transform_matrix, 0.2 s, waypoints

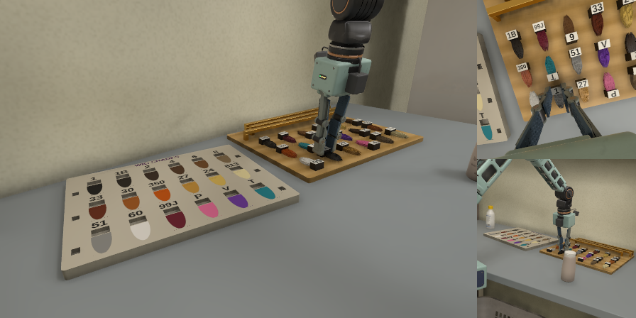R 610 20 40, 15 3 -99, 18 -98 0, 23. Base. Camera 108 415 275, 86 -32 -40, -37 -93 -4
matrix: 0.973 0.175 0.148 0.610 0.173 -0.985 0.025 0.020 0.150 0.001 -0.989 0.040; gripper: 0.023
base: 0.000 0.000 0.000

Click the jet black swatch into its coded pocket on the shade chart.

matrix: 0.973 0.176 0.148 0.610 0.174 -0.984 0.025 0.020 0.150 0.001 -0.989 0.056; gripper: 0.000
